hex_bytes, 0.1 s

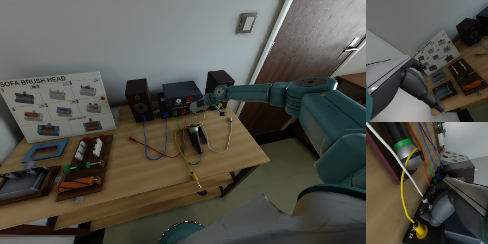R 65 495 541, -9 86 50, -98 0 -19, 2, tips 18 35 106, 19 57 108, 7 45 63. L -478 113 74, 0 100 0, 39 0 -92, 96, tips 15 12 123, 21 -106 124, 4 -106 125. Base. Head -23 47. Camera 531, 0 73 68, 100 0 0

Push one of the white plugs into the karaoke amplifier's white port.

7F680B807800800800FFF7FF80080C800800800800800800800800800800800800000800800800800800800800800800800800800800800
